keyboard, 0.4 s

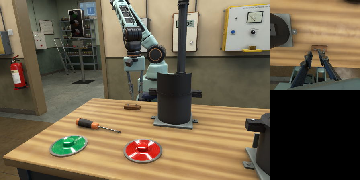R -5 264 819, 1 100 1, -100 1 0, 26. Camera 341, -1 28 96, 100 4 0

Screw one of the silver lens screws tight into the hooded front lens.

> f10
